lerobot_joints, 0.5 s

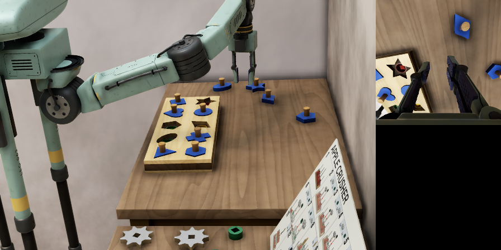R joints 3 105 -83 77 -76 101 -6, 687 353 111, -1 -1 -100, 99 -13 -1, 36. Torso joints 590. Base. Camera 830 -1421 751, -17 90 -41, 99 15 -8
{"j1.pos": 2.6, "j2.pos": 105.2, "j3.pos": -82.8, "j4.pos": 76.9, "j5.pos": -76.1, "j6.pos": 100.8, "j7.pos": -5.8, "grip.pos": 30, "t1.pos": 590.4, "forward.pos": 0.0, "left.pos": 0.0, "turn_left.pos": 0.0}

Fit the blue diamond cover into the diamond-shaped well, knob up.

{"j1.pos": -14.8, "j2.pos": 102.0, "j3.pos": -88.6, "j4.pos": 46.0, "j5.pos": -82.4, "j6.pos": 99.2, "j7.pos": -27.1, "grip.pos": 30, "t1.pos": 590.4, "forward.pos": -0.2, "left.pos": -0.1, "turn_left.pos": 0.0}
